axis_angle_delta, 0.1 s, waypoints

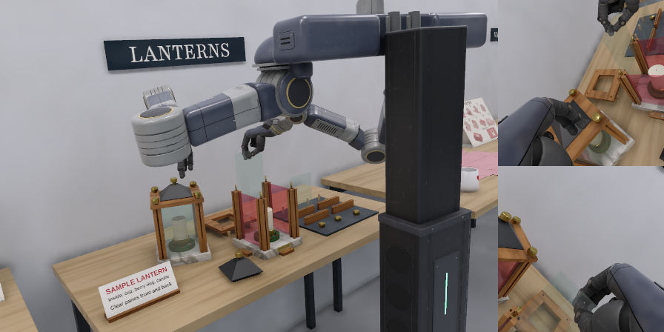R 505 71 298, 30 12 -95, 87 38 33, 0, tips 20 55 114, 21 66 127, 4 62 125, -10 40 66, -22 39 60. L 412 341 325, 0 -1 -100, -85 52 0, 62, tips 15 -8 125, 24 -85 125, 6 -85 126, -10 -40 66, -21 -39 60. Base. Camera -669 716 591, 86 -46 -23, -49 -87 -8

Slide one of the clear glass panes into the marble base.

right position: 0.0 0.0 -4.0; rotation: 0.63 -0.75 -0.21 0.1; thumb: 0.1 1.2 -0.8; index: 0.0 -0.9 -0.2; middle: 0.0 -0.5 -0.2; ring: 0.0 0.0 -0.1; little: 0.0 -0.1 -0.1
left position: 0.0 0.0 0.0; rotation: 0.12 -0.31 -0.94 0.7; gripper: 6.2; thumb: 0.0 0.1 0.0; index: 0.0 0.0 0.0; middle: 0.1 0.0 0.0; ring: 0.0 0.0 0.0; little: 0.0 0.0 -0.1
base: 0.0 0.0 0.0
